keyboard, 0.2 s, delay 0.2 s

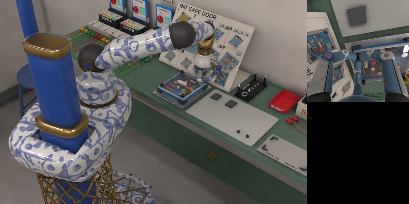R 203 1021 1468, 1 100 0, -99 1 -13, 8, tips 0 -12 132, 11 6 132, -10 6 132. Base. Camera 1061, -1 61 79, 100 2 0

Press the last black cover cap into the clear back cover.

> r3 x2 thumb 0 -7 4 index 10 6 7 middle -10 6 7
